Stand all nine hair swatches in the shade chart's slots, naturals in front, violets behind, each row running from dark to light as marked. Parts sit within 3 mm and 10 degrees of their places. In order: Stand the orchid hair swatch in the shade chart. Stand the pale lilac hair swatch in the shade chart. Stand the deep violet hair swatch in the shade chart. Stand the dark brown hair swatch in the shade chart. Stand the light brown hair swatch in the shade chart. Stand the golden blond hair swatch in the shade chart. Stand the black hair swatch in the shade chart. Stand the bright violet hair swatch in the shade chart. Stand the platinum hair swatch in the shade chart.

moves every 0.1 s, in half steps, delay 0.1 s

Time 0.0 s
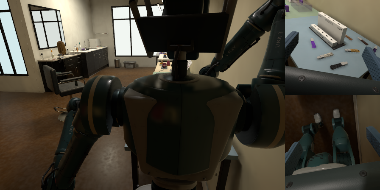C521 R559588399499600501599501485110e595476367 L464576444575513565564506424110e425613347

hold
B499500499
B498501496
B496503492
B494505488
B492507484
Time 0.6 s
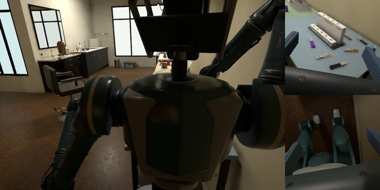C521 R559588398499600501599501484110e595476365 L465576444576513564564506423110e425613348

B491508480
B489509476
B487511472
B485512469
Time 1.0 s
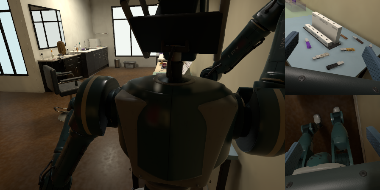C521 R558588392499600501598501478110e592476357 L467576443580513559559506419110e421613350

B483514465
B482515461
B480517458
B479518455
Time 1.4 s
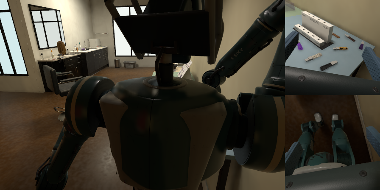C521 R556588381499600501595501467110e587476343 L471576442586513550550506413110e416613354

B477519451
B476521448
B474522445
B473523442
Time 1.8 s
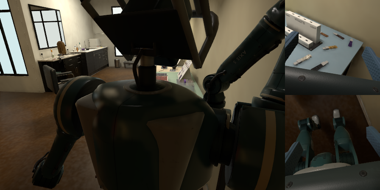C521 R552588366499600501589501454110e576476324 L477576439592513537536506407110e409613361

B472525439
B471526436
B469527433
B468528431
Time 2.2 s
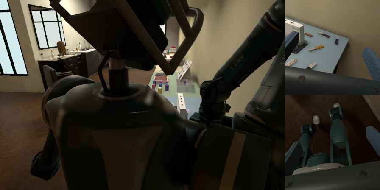C521 R543588349500600501578501438110e559476303 L483576435597513519518506402110e402613371

B467529429
B467530427
B466531425
B465532423
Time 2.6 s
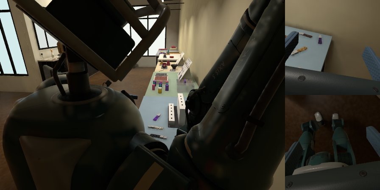C521 R529588332500600501563501422110e535476283 L490576429599513497496506400110e396613384

B464532421
B463532420
B463533419
B463534417
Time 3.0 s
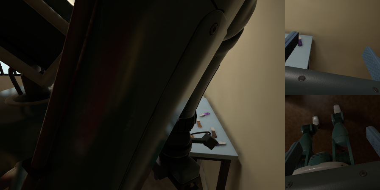C521 R510588316500600501542501409110e503476268 L495576420595513473472506404110e393613399

B462535416
B462535416
B461535416
B461535415
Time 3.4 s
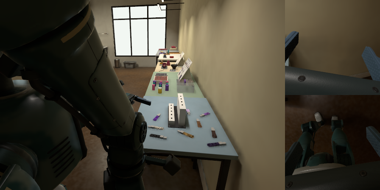C521 R486588306500600501517501401110e467476261 L498576410585513449448506415110e395613416

B461535415
B462535414
B462535415
B462535415
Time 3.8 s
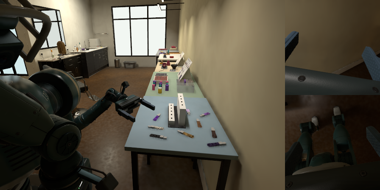C521 R459588302501600501490501400110e429476263 L498576399569513428427506432110e400613432

B461535416
B462535417
B462534417
B463533418
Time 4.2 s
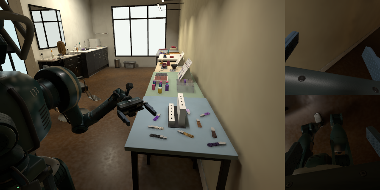C521 R432588305501600501465501406110e393476276 L496576388548513413412506453110e410613446

B464533420
B464533422
B465532423
B466530424
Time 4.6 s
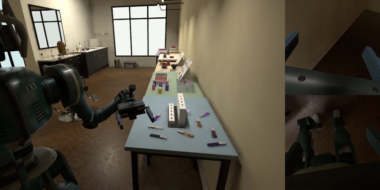C521 R409588314501600500443501418110e364476296 L491576379525513404403506476110e422613457

B466529426
B467529429
B468528431
B469527433
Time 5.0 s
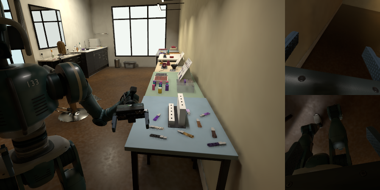C521 R390588328501600500425501433110e342476320 L484576372502513401400506499110e435613463

B471526436
B472525439
B473523442
B474522445
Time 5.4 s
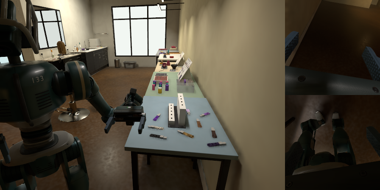C521 R376588343501600500414501450110e327476345 L478576367482513402402506519110e448613467

B476521448
B477520451
B478518454
B480517457
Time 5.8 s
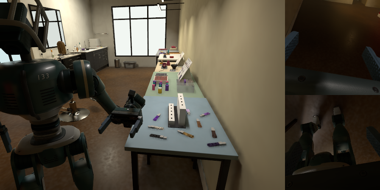C521 R368588357501600500407501464110e320476367 L472576365466513407406506535110e458613467

B482515461
B484514465
B485512469
B487511472
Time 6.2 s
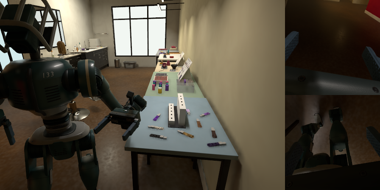C521 R363588368501600500403501476110e316476384 L467576363455513412411506546110e466613467

B488509476
B490507480
B492506484
B494505488
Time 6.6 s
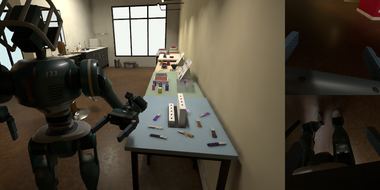C521 R360588376501600500401501484110e315476395 L464576363448513415415506553110e471613466

B496503492
B498502496
B498502499
B495504500
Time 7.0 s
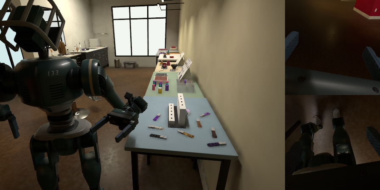C521 R359588378501600500401501486110e315476399 L463576362446513417417506555110e473613466

B488507500
B481512500
B475516500
B469520500
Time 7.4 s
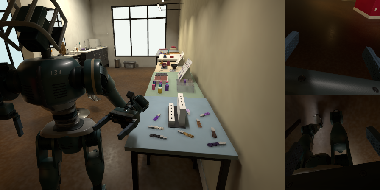C521 R362588383501600500401501486110e318476404 L465576367446513417417506555110e475613471

B464524500
B460527501
B456529501
B452531500
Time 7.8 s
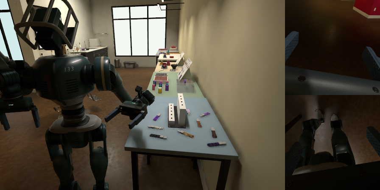C521 R370588400501600500401501486110e326476421 L474576384446513417417506555110e484613488

B448534500
B446535501
B445536501
B444537500
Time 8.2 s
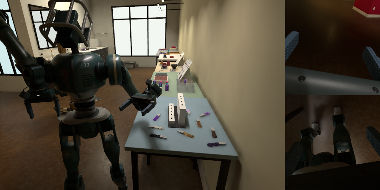C521 R382588425501600500401501486110e337476445 L485576409446513417416506555110e495613512

B443537500
B444537501
B445536501
B447534501
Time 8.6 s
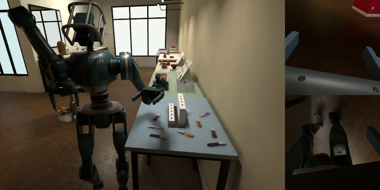C521 R395588452501600499401501486110e351476472 L499576437447513416416506554110e508613540

B449533500
B453531500
B457528501
B461525501
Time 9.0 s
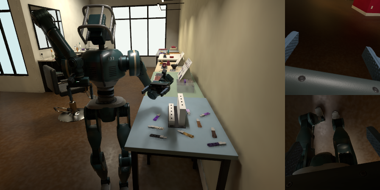C521 R407588477501600499401501486110e362476497 L510576461447513416416506554110e520613565

B466522500
B471519500
B477515500
B483511500
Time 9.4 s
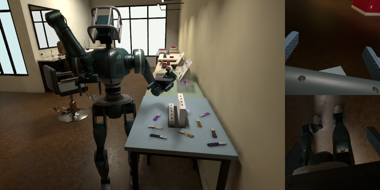C521 R415588494501600499401501486110e370476514 L518576478447513416416506554110e528613582

B490507500
B496503500
hold
hold
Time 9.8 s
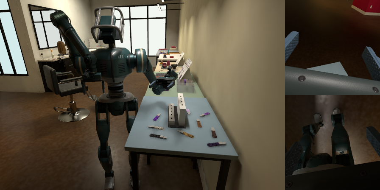C521 R418588499501600499401501486110e373476519 L521576484447513416416506554110e530613587

hold
hold
hold
L500498500
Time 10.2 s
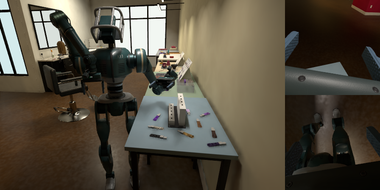C521 R417588499501600500401501486110e373476519 L521576484447513416416506554110e530613587

L497490499496502502500e505496502
L497480499490502502500e511492504
L497470499485502505500e515488509
L497458497482504508500e522486510
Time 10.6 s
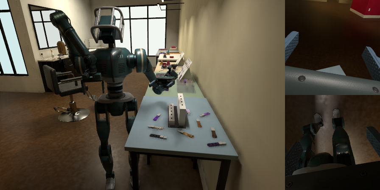C521 R417588499501600500401501486110e373476519 L521573483446508416417508555110e531612587

L500450496478504510500e527480507
L505442496475502513500e531476510
L509436496475500518500e536472512
L516434493476496520500e538468511
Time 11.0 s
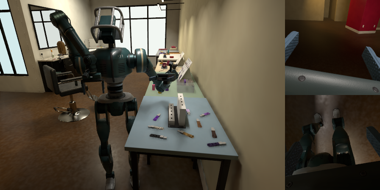C521 R417588499501600500401501486110e373475519 L521561483444489418417510555110e538608590

L527434488478490523500e540464511
L539440480483486525500e543460509
L549450473488482527500e544456504
L560464467495476528500e544452504
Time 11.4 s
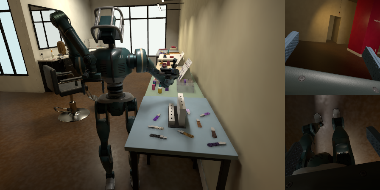C521 R417588499501600500401501486110e373476519 L528547479455467417412503547110e547600592

L569484458506470528500e542448501
L572506450515466528500e542446496
L573532448524464524500
L571558448537464519500e539444489
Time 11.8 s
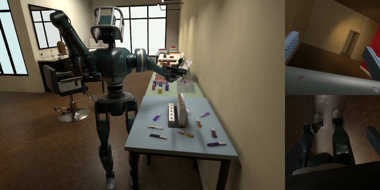C521 R417588499501600500401501486110e373475519 L543545469483467407405481524110e557588592

L565576455544466515500e538440487
L557596466552468509500e534442483
L546608480557472505500e530446480
L534616493560476502500e527448477
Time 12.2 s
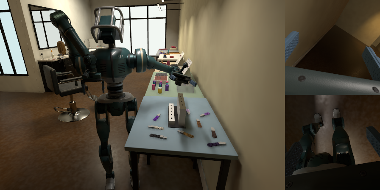C521 R417588499501600500401501486110e373475519 L557564461509501400405470491110e565575589

L526616508563480498500e523450474
L516610521563486498500e521452473
L510598533558492498500e516458477
L505586540555494495500e514464476
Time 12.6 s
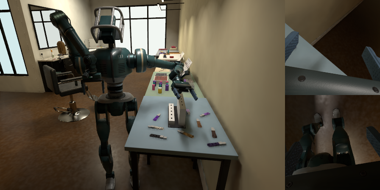C521 R417588499501600500401501486110e373476519 L562589463522545413408481467110e570565584

L501572541549496496500e511468475
L499556538540500497500e508472479
L499542531532500499500e506482484
L498530525523500498500
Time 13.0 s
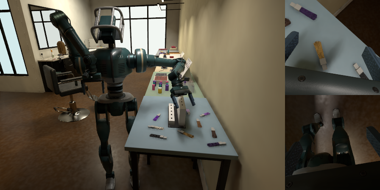C521 R417588499501600500401501486110e373476519 L562603472525571434408496461110e573558579

L498516516514500498500
L499506507
hold
hold
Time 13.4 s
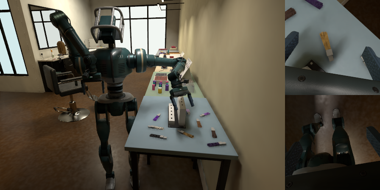C521 R417588499501600500401501486110e373476519 L562607475525576441408500461110e573556577

hold
hold
L499500498
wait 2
L515500509502496504460
L531502521501488508460
